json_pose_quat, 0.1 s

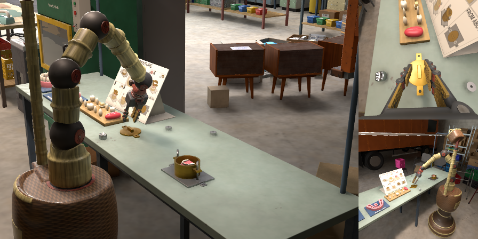R 450 415 939, -1 59 -81, 100 3 0, 36. Base. Camera -428 -1745 1786, 44 83 -35, 88 -47 0
{"arm": {"position": [0.450, 0.415, 0.939], "rotation": [0.220, -0.664, -0.681, -0.215], "gripper": 0.036}, "base": [0.000, 0.000, 0.000]}

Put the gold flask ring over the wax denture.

{"arm": {"position": [0.452, 0.414, 0.916], "rotation": [0.220, -0.667, -0.678, -0.215]}}
